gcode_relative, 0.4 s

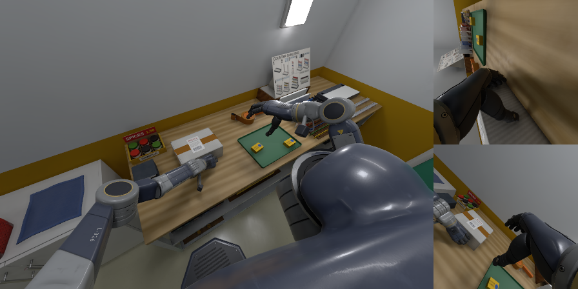R 381 -383 398, 35 13 -93, 87 31 38, 84, tips 15 -3 125, 21 96 125, 4 96 125, -13 96 121, -27 96 107. L 532 -202 38, 64 3 -77, 16 97 17, 83, tips 15 3 124, 21 -96 126, 4 -96 125, -12 -97 121, -28 -97 106. Base. Head -29 51. Camera 100 -40 782, 55 -31 -77, -49 -87 0

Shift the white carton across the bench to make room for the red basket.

T1 G91 G1 X0.0 Y0.0 Z0.0 A0.0 B0.0 C0.0 S83.4
T2 G91 G1 X-9.0 Y-0.6 Z22.0 A0.0 B0.0 C0.0 S83.1
